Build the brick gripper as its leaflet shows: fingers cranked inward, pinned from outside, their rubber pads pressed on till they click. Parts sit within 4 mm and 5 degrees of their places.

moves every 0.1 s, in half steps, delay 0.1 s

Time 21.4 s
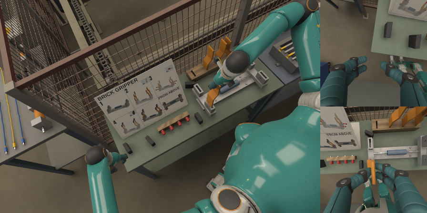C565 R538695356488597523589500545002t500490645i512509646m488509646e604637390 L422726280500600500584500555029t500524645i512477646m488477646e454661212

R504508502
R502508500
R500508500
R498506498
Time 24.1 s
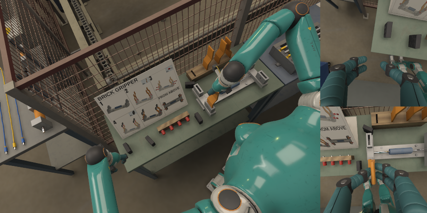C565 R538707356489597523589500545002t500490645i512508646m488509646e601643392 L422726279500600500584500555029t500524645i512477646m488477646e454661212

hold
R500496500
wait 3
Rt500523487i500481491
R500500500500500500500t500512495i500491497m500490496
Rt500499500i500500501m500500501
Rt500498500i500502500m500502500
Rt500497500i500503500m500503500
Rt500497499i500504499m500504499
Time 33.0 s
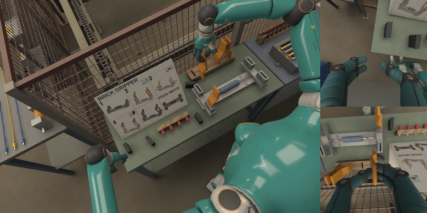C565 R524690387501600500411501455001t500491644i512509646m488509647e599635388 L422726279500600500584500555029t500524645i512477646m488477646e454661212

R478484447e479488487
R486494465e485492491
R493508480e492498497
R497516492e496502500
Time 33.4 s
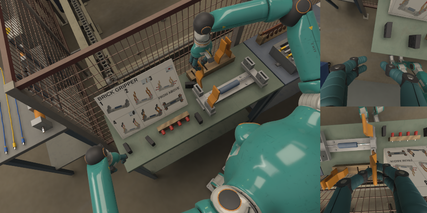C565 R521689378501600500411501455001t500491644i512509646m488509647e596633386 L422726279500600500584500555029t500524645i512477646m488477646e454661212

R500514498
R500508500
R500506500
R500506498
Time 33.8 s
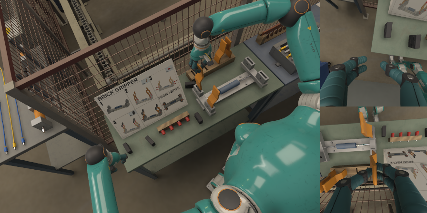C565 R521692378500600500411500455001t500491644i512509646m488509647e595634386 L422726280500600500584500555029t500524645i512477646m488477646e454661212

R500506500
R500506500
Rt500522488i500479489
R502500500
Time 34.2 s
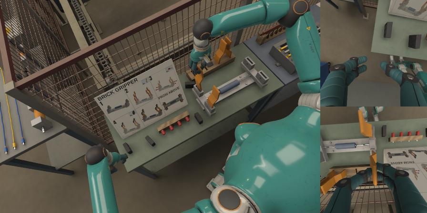C565 R521694378501600500411500455001t500490644i512509646m488509647e595635386 L422726280500600500584500555029t500524645i512477646m488477646e454661212

hold
R500496500
hold
hold
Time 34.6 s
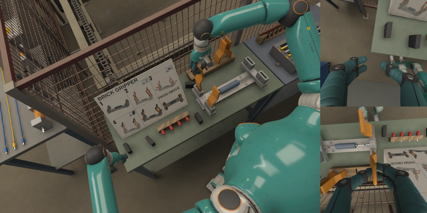C565 R521694378501600500411500455001t500490644i512509646m488509647e595635386 L422726280500600500584500555029t500524645i512477646m488477646e454661212

hold
R500498500
R498504500
R496506500
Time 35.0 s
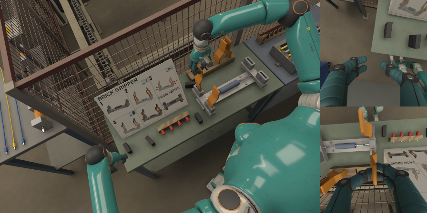C565 R520695378500600500411500455001t500490644i512509646m488509647e595635386 L422726280500600500584500555029t500524645i512477646m488477646e454661212

R496506500
R498506500
R500508500
R502508500
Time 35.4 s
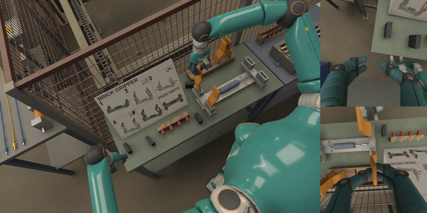C565 R520697378500600500411500455001t500490644i512509646m488509647e595636387 L422726280500600500584500555029t500524645i512477646m488477646e454661212

R504506502
R508502503500498500500
R510500503
R510500503
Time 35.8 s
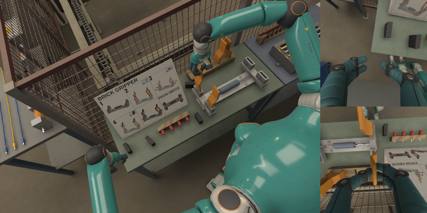C565 R521698379500600500411500454002t500490644i512509646m488509647e595636387 L422726280500600500584500555029t500524645i512477646m488477646e454661212

R510500503
R508500503
R508500503
R510500503
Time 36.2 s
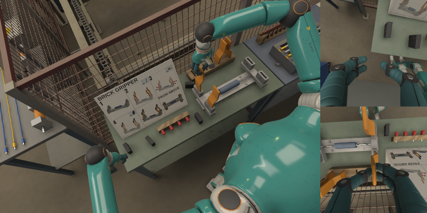C565 R523699380500600500411500454002t500490644i512509646m488509646e598637388 L422726280500600500584500555029t500524645i512477646m488477646e454661212

R510500503500498500500
R510500503
R508502503
R504504504
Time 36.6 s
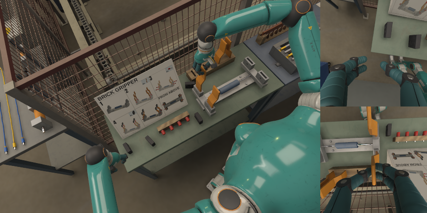C565 R525700381500600500411500454002t500490644i512509646m488509646e600637389 L422726280500600500584500555029t500524645i512477646m488477646e454661212

R502506502
R502508500
R500508498
R500508498
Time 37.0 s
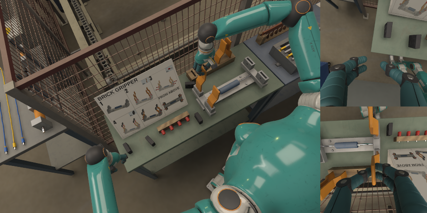C565 R525703381500600500411500454002t500490644i512509646m488509646e600638389 L422726280500600500584500555029t500524645i512477646m488477646e454661212

R500508498
R500508500
R498506500
R498506498
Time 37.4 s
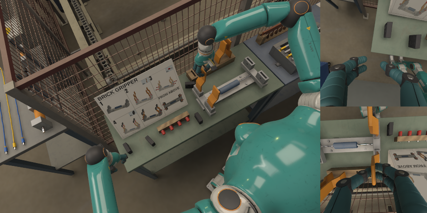C565 R525705381500600500411500454002t500490644i512509646m488509646e599639390 L422726280500600500584500555029t500524645i512477646m488477646e454661212

R500506498i500478488m500479489
R500508500
R500508500
R500506500
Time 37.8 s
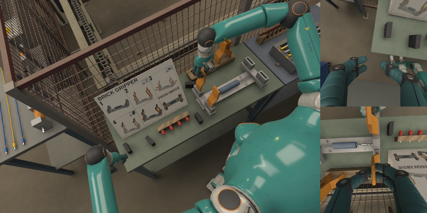C565 R525707381500600500411500454002t500490644i512509646m488509646e599640390 L422726280500600500584500555029t500524645i512477646m488477646e454661212

R500502498
hold
hold
hold
R500498500
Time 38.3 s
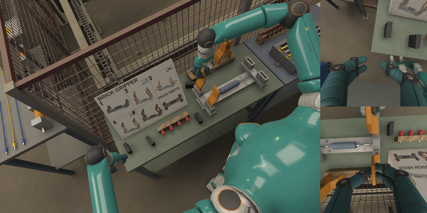C565 R525708380500600500411500454002t500490644i512509646m488508646e599640390 L422726279500600500584500555029t500524645i512477646m488477646e454661212

hold
hold
hold
R500496500
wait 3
R500500500t500517492i500483492m500484493
Rt500506498i500494498m500494498
Rt500499500i500501500m500501500
Rt500498500i500502500m500502500
Rt500497499i500503499m500503499
Ri500503499m500503499
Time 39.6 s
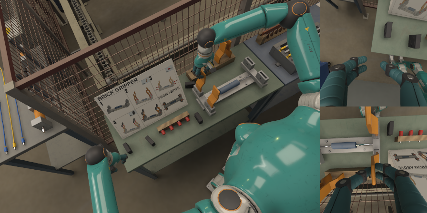C565 R525707380500600500411500454006t500487645i512510647m488510647e599640390 L422726279500600500584500555029t500524645i512477646m488477646e454661212

Ri500502500m500502500
Rt500499500
hold
hold
R504484502
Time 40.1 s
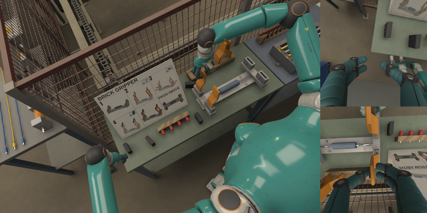C565 R525708380500600500411500454011t500485645i512513646m488513646e599640390 L422726279500600500584500555029t500524645i512477646m488477646e454661212

R509464507
R520450523
R533448538i500502500m500503500
R546460557t500499500i500503500
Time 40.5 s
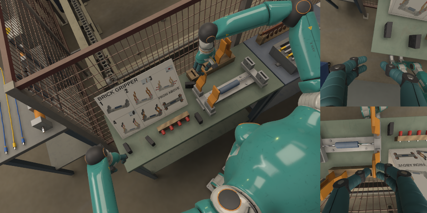C565 R528699384500600500411500454011t500485645i512513646m488513646e604637390 L422726279500600500584500555029t500524645i512477646m488477646e454661212

R553478573502500500500t500499501
R557494578
R557504578t500499501
R557510578
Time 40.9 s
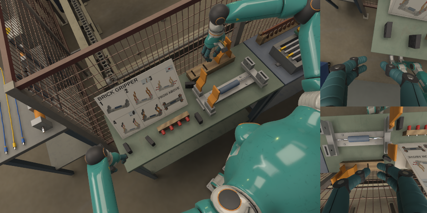C565 R539695400500600500411500454015t500484645i512516646m488516646e616639392 L422726279500600500584500555029t500524645i512477646m488477646e454661212

R557514578
R557516578
R557514576e530510502
R557514576502502500500e528508500
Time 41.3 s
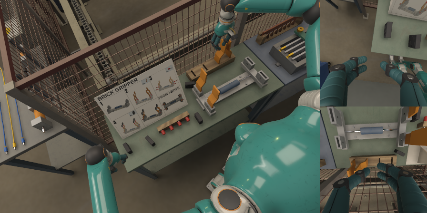C565 R550698415500600500411500454015t500483646i512516646m488516646e622643393 L422726279500600500584500555029t500524645i512477646m488477646e454661212

R555514576
R551518571
R544520559
R527526536
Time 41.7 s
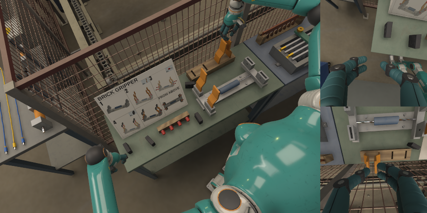C565 R563702433500600500411500454015t500483646i512516646m488516646e628646394 L422726279500600500584500555029t500524645i512477646m488477646e454661212

R509530513
R500520502
R500506500
hold
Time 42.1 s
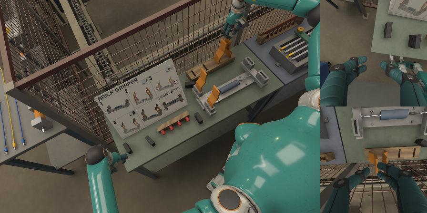C565 R565707436500600500411500454015t500483646i512516646m488516646e628648394 L422726279500600500584500555029t500524645i512477646m488477646e454661212

hold
hold
R496516498
R492532499
R496536500
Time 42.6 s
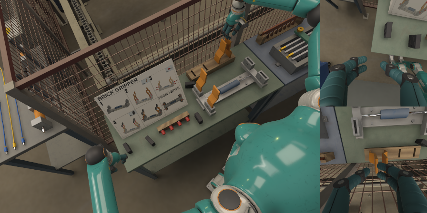C565 R565709436500600500411500454015t500483646i512516646m488516646e628649395 L422726279500600500584500555029t500524645i512477646m488477646e454661212

R500530502
R506524504
R510518505
R508514503
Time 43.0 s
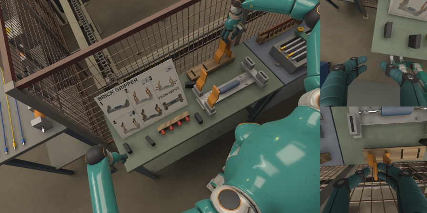C565 R565715437499600500411500454015t500483646i512515646m488516646e628651395 L422726279500600500584500555029t500524645i512477646m488477646e454661212

R502514502t500505500i500497501m500497501
R500510500i500501501m500500501
R500502500t500506500i500501500
Rt500506500
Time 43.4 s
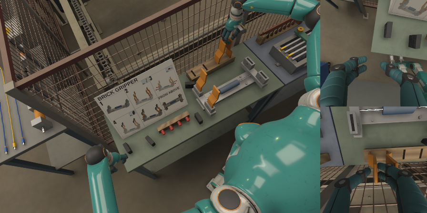C565 R566717437500600500411500454011t500487646i512515647m488515647e629651395 L422726280500600500584500555029t500524645i512477646m488477646e454661212

Rt500506500
Rt500506500m500500499
Rt500505497i500494498m500493497
Rt500513492i500487495m500485494
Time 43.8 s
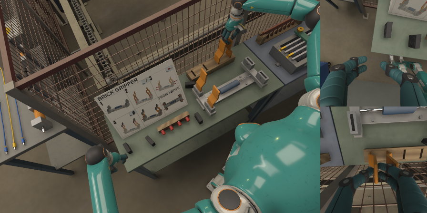C565 R566717437500600500411500454006t500493646i512517647m488516647e629651395 L422726279500600500584500555029t500524645i512477646m488477646e454661212

Rt500521485i500479491m500477490
Rt500523485
hold
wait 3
R500496500
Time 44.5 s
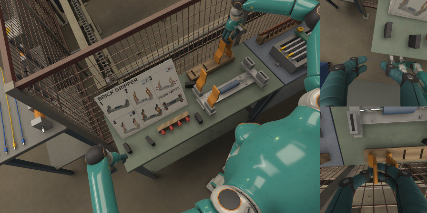C565 R566717437500600500411500454002t500494644i512513645m488513646e629652395 L422726280500600500584500555029t500524645i512477646m488477646e454661212

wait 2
R498478498
R496460496
R496440496
R500424496498500498500
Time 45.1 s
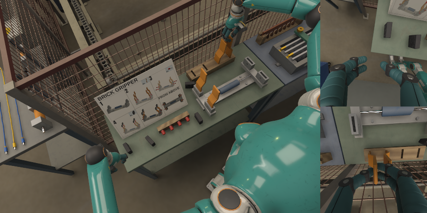C565 R565710437500600500411500454002t500494644i512513645m488513646e628649395 L422726280500600500584500555029t500524645i512477646m488477646e454661212

R513416481e511466485
R527420460
R544436441
R555454428
